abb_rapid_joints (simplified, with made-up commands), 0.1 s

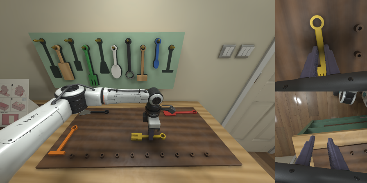R joints 105 74 -82 121 -74 107 49, 350 -330 181, 0 0 -100, -1 100 0, 34. L joints 89 17 -95 83 90 -85 -7, 491 47 25, 0 0 -100, -96 -29 0, 15. Torso joints 312. Base. Head 16 29. Camera 157 25 487, 84 24 -48, 27 -96 0
T_ROB_R: MoveAbsJ [105.4,74.0,-82.2,120.9,-74.5,107.2,49.2], v10, fine, tool0;
T_ROB_R: g_MoveTo 33.9;
T_ROB_L: MoveAbsJ [89.3,17.1,-94.9,83.2,90.0,-84.6,-6.6], v10, fine, tool0;
T_ROB_L: g_MoveTo 14.7;
Set_torso [311.6];
Set_base [0.0,0.0,0.0];
Set_head [15.9,28.9];

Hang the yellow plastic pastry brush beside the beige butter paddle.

T_ROB_R: MoveAbsJ [105.4,74.1,-82.1,120.9,-74.5,107.1,49.2], v10, fine, tool0;
T_ROB_L: MoveAbsJ [90.3,17.2,-94.1,83.5,90.8,-85.8,-6.6], v40, fine, tool0;
T_ROB_L: g_MoveTo 0.0;
